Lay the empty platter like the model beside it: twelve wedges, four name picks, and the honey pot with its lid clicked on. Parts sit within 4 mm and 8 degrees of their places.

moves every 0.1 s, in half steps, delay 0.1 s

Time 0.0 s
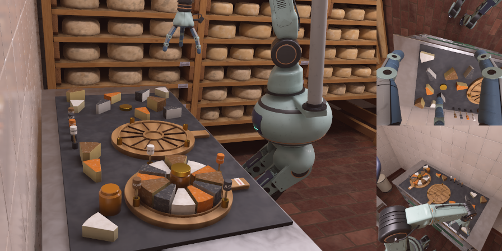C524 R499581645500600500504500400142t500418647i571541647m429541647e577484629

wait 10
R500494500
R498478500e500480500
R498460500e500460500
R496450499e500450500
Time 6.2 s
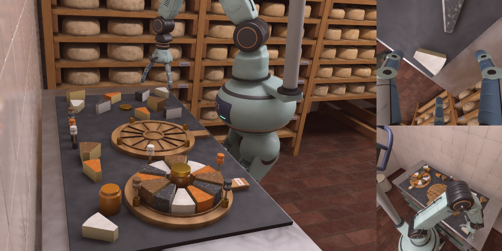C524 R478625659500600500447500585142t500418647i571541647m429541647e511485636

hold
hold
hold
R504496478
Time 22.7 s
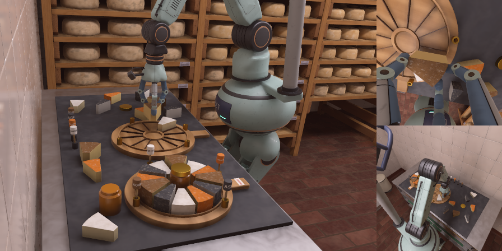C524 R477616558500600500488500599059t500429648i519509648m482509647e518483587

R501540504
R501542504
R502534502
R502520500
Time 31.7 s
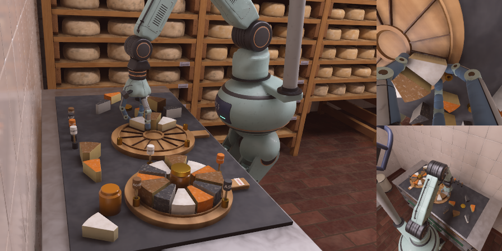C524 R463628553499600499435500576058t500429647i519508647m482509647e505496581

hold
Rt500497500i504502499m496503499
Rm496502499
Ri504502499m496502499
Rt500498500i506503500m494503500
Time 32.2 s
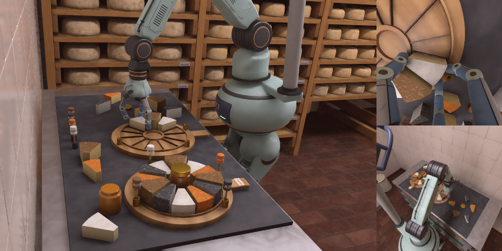C524 R463628553499600499435500576063t500426647i521510646m480510646e505496581

Ri503501501m497501501
Rt500497500i501500501m499500501
Rt500496500i499500501m501500501
Rt500496499i498501500m501501500
Rt500495499
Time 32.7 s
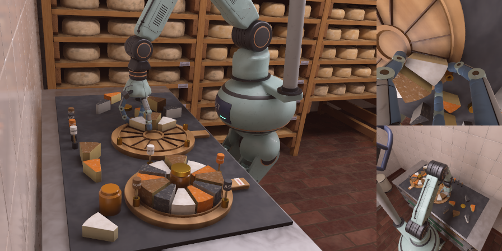C524 R463628553499600499435500576072t500421647i524512647m477512647e505496581

hold
hold
hold
R497470504t500501500
R490444512500506500500i500501500
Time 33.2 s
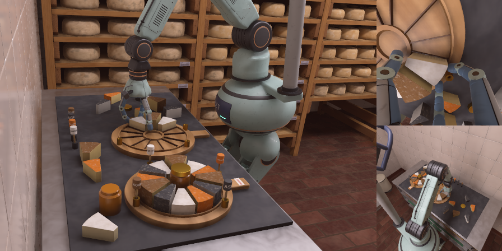C524 R463628553499600499435500576075t500417646i523513647m477513647e505496581

R468448543500522500500
R444468575500542500500
R429484593500558500500
R426494597500566498500
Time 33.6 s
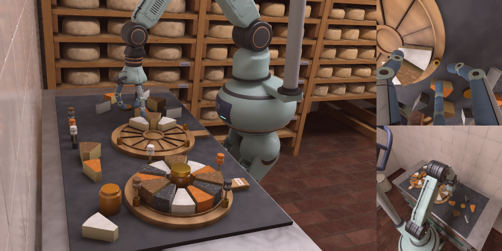C524 R456618562499600499449500586074t500418646i523513647m477513647e507491588

R426498599502572498500
R428498597502572500500
R428498597502566500500
R431500593502558500500
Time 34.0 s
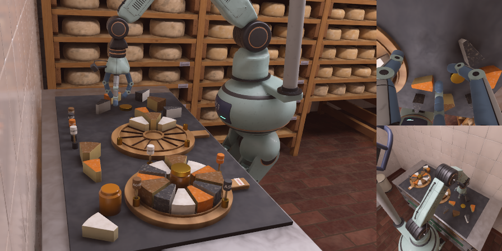C524 R440617583500600499499501600074t500418646i523514647m477513647e499494598

R446518574502540500500
R463532546502522500500
R482524521
R495508505500502502500
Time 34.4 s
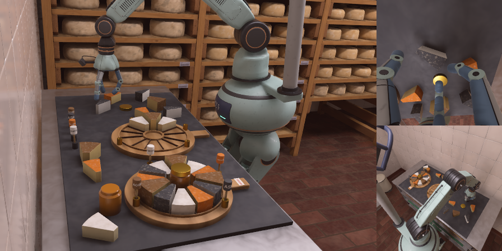C524 R428621599501600500531500595074t500418646i523514647m477513647e492501605

hold
hold
R502522498502500500500
R502540498
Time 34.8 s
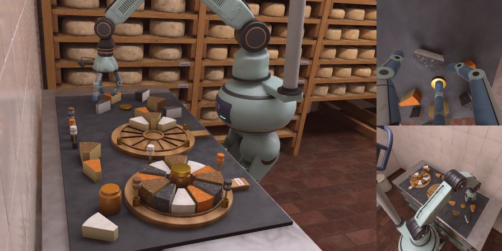C524 R427622600500600500532500595074t500418646i523514647m477513647e491502606

R502544498
R500532500
R500518500
hold
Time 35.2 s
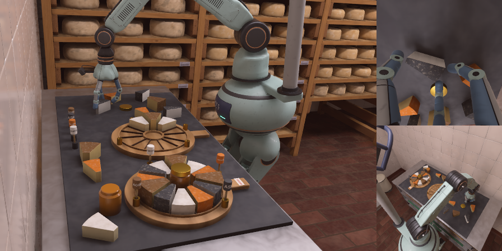C524 R427630600500600500532500595074t500418646i523514647m477513647e488507605

hold
hold
Rt500505500i495497500m505497500
hold
Rt500506500i495497500m505497500
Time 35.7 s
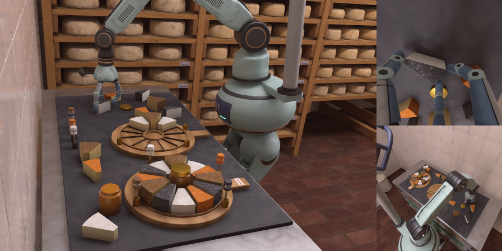C524 R427631599500600500532500595069t500421646i521512647m479512647e488507605

R500500500500502500500t500508501i496498500m503498500
Rm502499500
Rt500507501m502499500
Rt500507500i498497498m503498499
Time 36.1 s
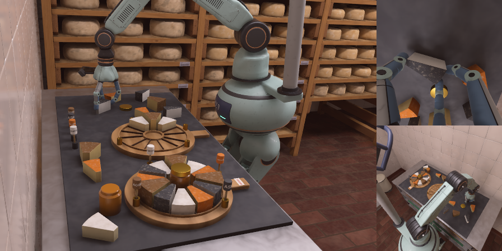C524 R427630599500600500533500594060t500427646i517511647m482511647e488507605

Rt500507501i497496498m504497499
Ri497495497m505495498
Rt500503502i496493497m505494498
Rt500502502i495493497m505493497
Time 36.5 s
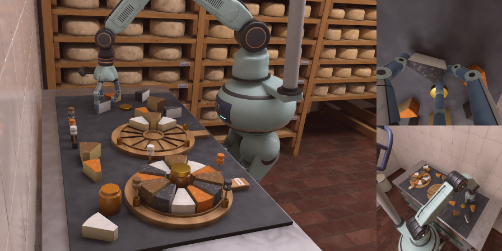C524 R427631600500600500533500594058t500429646i517510647m484510647e488507605

hold
R500496498
R503474494500496500500
R507452485500490500500
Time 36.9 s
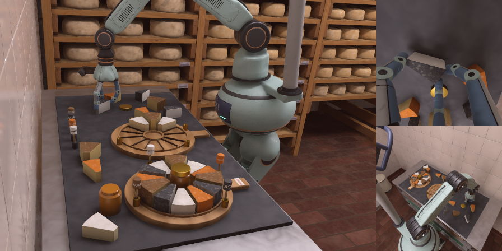C524 R427630599500600500533500594058t500426647i517508646m484508647e488507605

R523450453500470500500
R538462421500446500500
R546472402500428500500
R545480404500422500500
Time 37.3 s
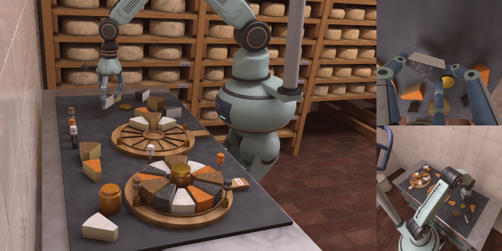C524 R433620587499600501503499600058t500426647i517508646m484508647e494499600

R545482408500420500500
R544484410498418498500
R544484412498418498500
R545482406500416498500
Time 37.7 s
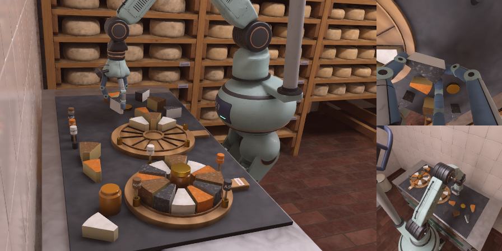C524 R444616567499600500445499583057t500426647i517508646m484508647e501495591

R546482402500422500500
R545486404498432500500
R538504425498452500500
R523524451500474500500
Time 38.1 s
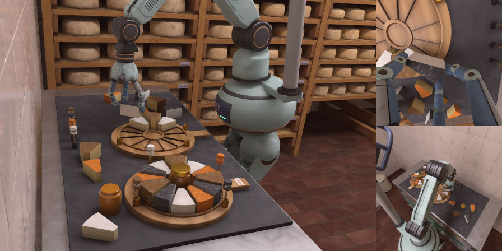C524 R454613547499600500409499542057t500426647i517508646m484508647e507493582

R510522475500490498500
hold
hold
hold
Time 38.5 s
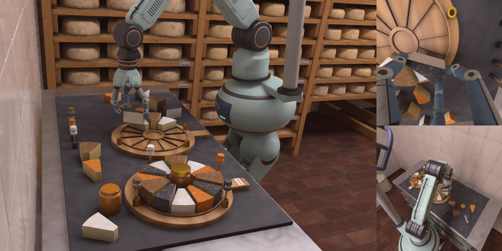C524 R456617542499600501406499535057t500426647i517508646m484508647e507495578

hold
R495512503500502498500
R495526507502504498500
R495538505502504498500
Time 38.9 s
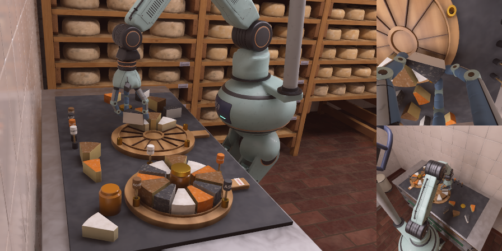C524 R455619543500600501407500536057t500426647i517508646m484508647e507496578

R500542502
R502532498
R504512499
R502502498
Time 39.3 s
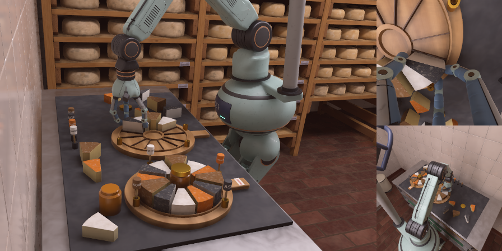C524 R455626543501600502407500537057t500426647i517508646m484508647e503501576

hold
R500500500
hold
Rt500499501i504503500m496503500
Rt500501501i504503499m496502499
Rt500503502m496502499
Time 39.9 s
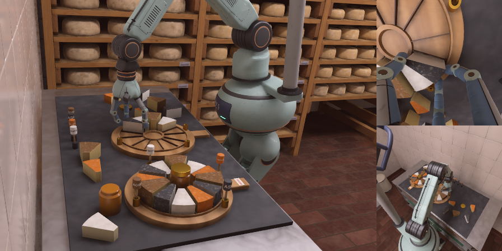C524 R456626543501600502407500537059t500426647i517509646m484508646e503501576

R500502500t500502502i505502500m495502500
Rm494503500
R500500500t500497500m493503501
R500500500t500491498i501500501m498501501
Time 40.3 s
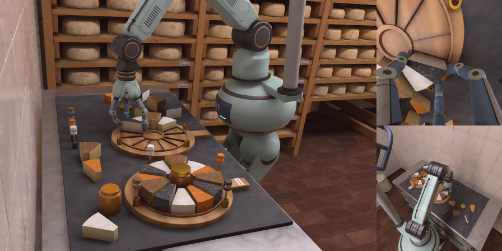C524 R456626543501600502407500537067t500426649i522512646m478512646e503501576

Rt500488496m501499501
Rt500494497
Rt500500499i499501500m502500500
hold
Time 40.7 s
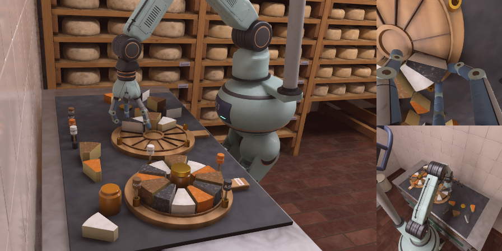C524 R456626543501600502407500537076t500415646i524512647m476512647e503501576

hold
R500474502
R496448511500498500500
R482450544498484500500
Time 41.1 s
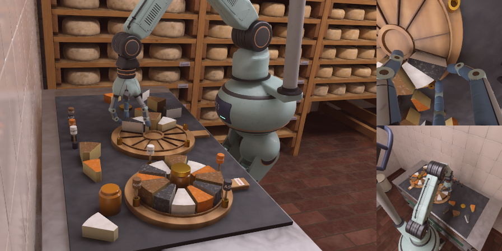C524 R455622543500600502407500537074t500418646i523513647m477513647e504500576

R470470580498470500500
R460488601500458500500
R457498606500450500500
R456504608500444500500
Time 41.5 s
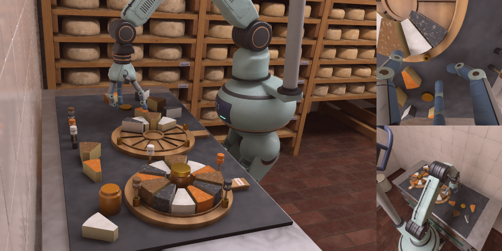C524 R448617561500600501401500512074t500418646i523513647m477513647e504494586

R457504606500440500500
R458504608500436500500
R458504608500436500500
R458504608500438500500
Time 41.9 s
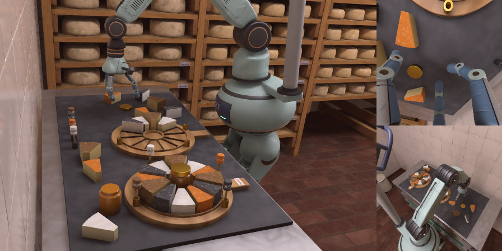C524 R439617584500600500405500468074t500418646i523513647m477513647e499495597

R457504606500442500500
R456502608502448500500
R462506601502456502500
R470522578500468502500
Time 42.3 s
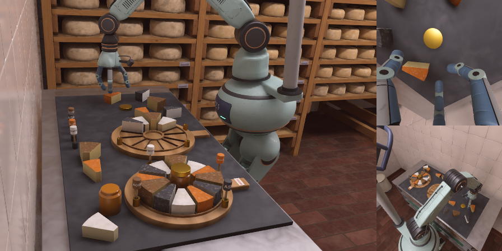C524 R429618607500600500426500432074t500418646i523513647m477513647e494498608

R481536549500482500500
R490528521
R497510506
hold
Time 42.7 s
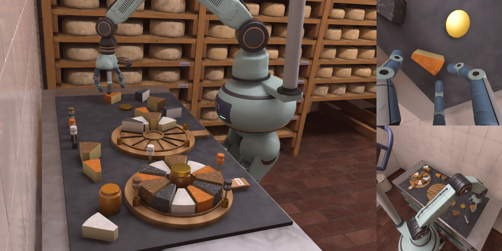C524 R425624617500600499435500424074t500418646i523513647m477513647e490504614

hold
R498518500502500500500
R498538500
R498540500
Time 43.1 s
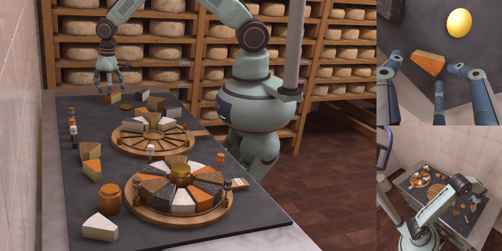C524 R425626617500600500435500424074t500418646i523513647m477513647e489505614

R500530500
R500516500
hold
hold
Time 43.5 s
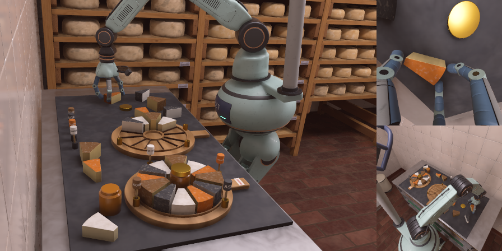C524 R425632617500600500435500424074t500418646i523513647m477513647e486509614

hold
Rt500506501i495497500m505498500
hold
Rt500506500i496498500
Rt500506500
Rt500507500
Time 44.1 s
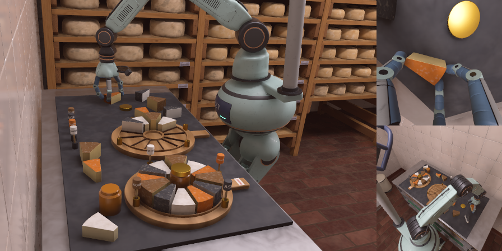C524 R425632617500600500435500424064t500424647i519511647m481511647e486509614

Rt500508500
Rt500509500i499498500m500498499
Rt500511500m500497499
Rt500510501i499496499m500496498
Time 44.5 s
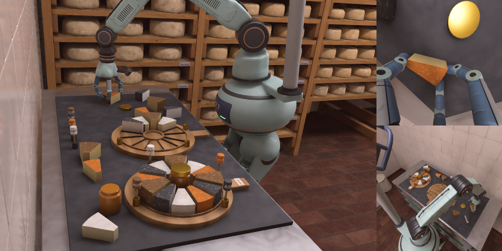C524 R425632617500600500435500424060t500430646i518512647m482512647e486509614

Rt500509502i499494498m501494498
Rt500507503i499492498m501492498
hold
R500494500
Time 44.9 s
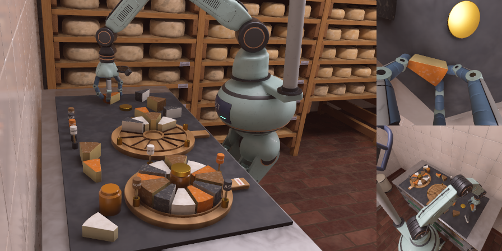C524 R425632617500600500435500424058t500432646i518512647m481511646e486509614

R503468496500498500500
R508440487500494500500
R528430458500486500500
R547438427500478500500
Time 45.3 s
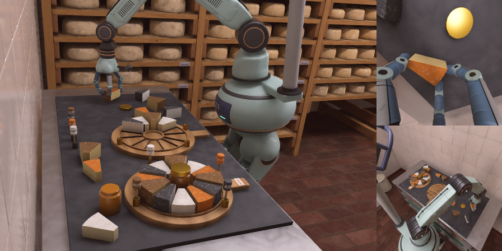C524 R426625616500600500437500423058t500431647i518511647m481510646e489504613

R561460405500472500500
R568480394500466500500
R570490391500464498500
R570490393500462498500
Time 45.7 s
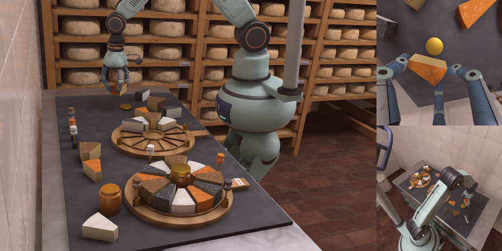C524 R439616597499600500454500411058t500431647i518510647m481510646e500493604

R570490393500458498500
R570490391498456500500
R570490391498456500500
R570490393498456498500
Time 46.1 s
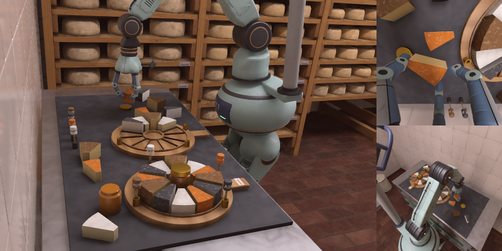C524 R454614573499600501483500401058t500431647i518510647m481510646e508487594

R569492395500458498500
R570492393500458500500
R569490395498458500500
R569490395498460498500
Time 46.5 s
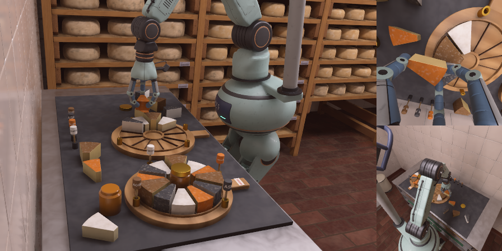C524 R470612549499600501516501401058t500431647i518510647m481510646e516485584

R568490394498462498500
R568494394498464498500
R567512398500470500500
R561534407500474500500
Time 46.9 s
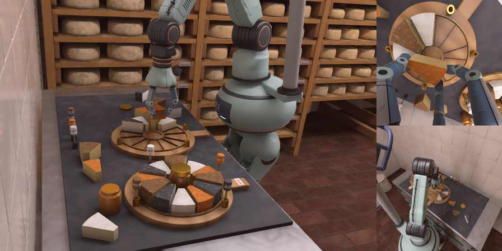C524 R486610526499600500544501410058t500431647i518510647m481510646e523486573

R540556436498480500500
R520566469498488500500
R505544493
R500514500
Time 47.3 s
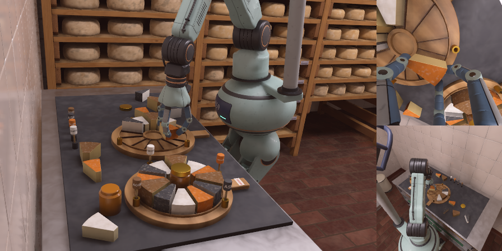C524 R496621512499600501558501418058t500431647i518510647m481510646e524494561

R500500500498500500500
hold
hold
R498516502500502498500
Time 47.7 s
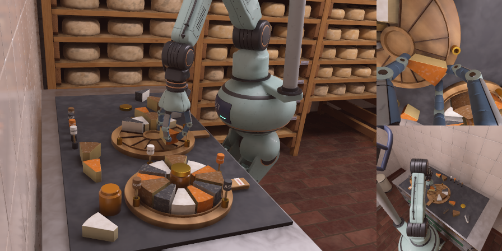C524 R496623512499600500558500419058t500431647i518510647m481510646e524495561

R496530501
R496526501
R498510502
R500504502
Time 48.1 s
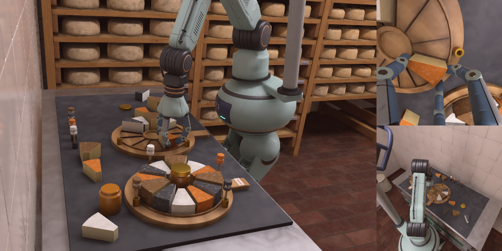C524 R495627512500600500557500418058t500431647i518510647m481510646e522498559

hold
R500500500
hold
Rt500496500i505503500m496503500
Rt500498501i504502499m495503500
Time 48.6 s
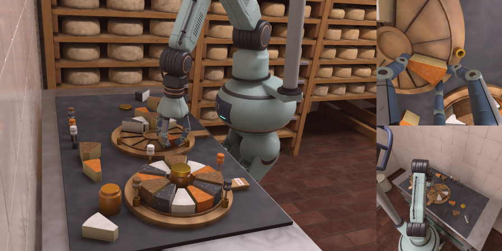C524 R495628512500600500557500418058t500431647i518510646m481510646e522498559

Ri504502499m496502499
Rt500500501i504502500m497501500
Rt500498500i502501500m499500500
Rt500496500i501500501m501499501
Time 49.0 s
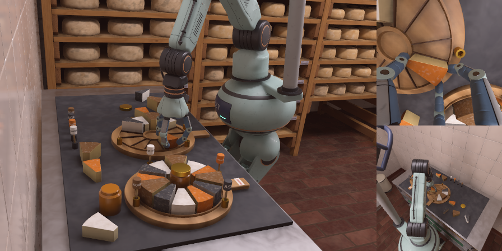C524 R495628512500600500557500418067t500428648i522513646m477513646e522498559

Rt500494499
Rt500494498m501500500
Rt500493498
hold
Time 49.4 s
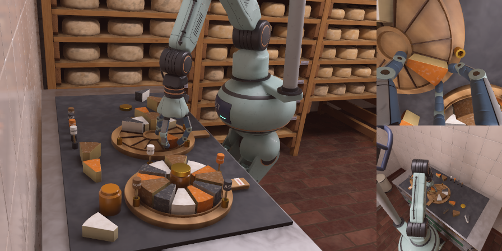C524 R495628512500600500557500418071t500422647i523513647m478512647e522498559

Rt500496499
Rt500499500
Rt500501500
R500496500m499501500
R499470504500502500500
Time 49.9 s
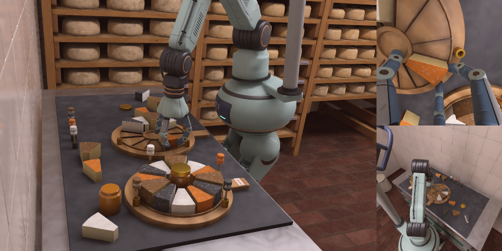C524 R495628512500600500557500418075t500417646i523513647m478513646e522498559

R496446513
R483448550500510500500
R472468588500518500500
R464484609500524500500
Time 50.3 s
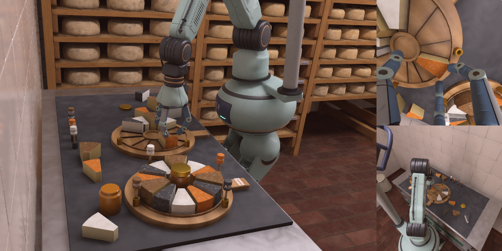C524 R493619517500600500554500416075t500418646i523513647m477513646e523492565

R463492615502528500500
R466496614502532500500
R463496615502536500500
R463496615502536500500
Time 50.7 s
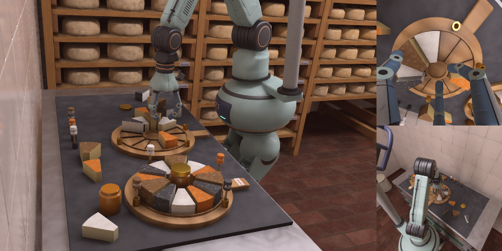C524 R485617542500600500535500406075t500418646i523513647m477513646e521485579

R463496617502538500500
R465496618500540500500
R466496614500542500500
R463496615502542500500
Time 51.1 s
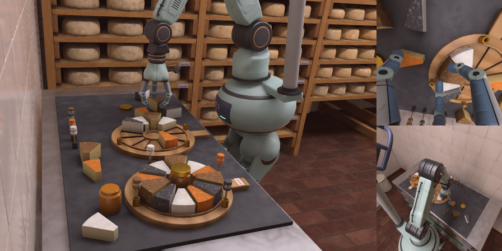C524 R477616567500600499507499400075t500418646i523513647m477513646e518481591

R463496615502540498500
R463496615502538500500
R463496615502536500500
R463498617502534500500
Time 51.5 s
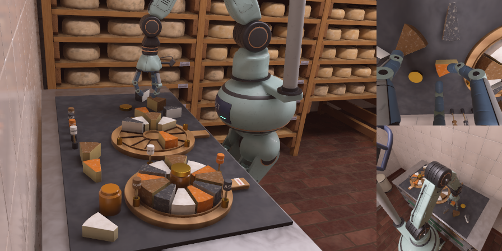C524 R469615592500600499477499403075t500418646i523513647m477513646e515480603

R463498617502532500500
R464500613502528500500
R466508610502526500500
R476530577502518500500
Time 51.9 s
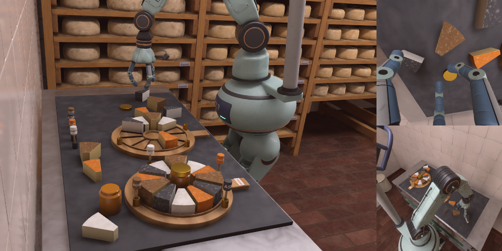C524 R461615618500600499454499411075t500418646i523513647m477513646e511482614

R486550546502510500500
R493536517
R497512504
R500500500502500500500
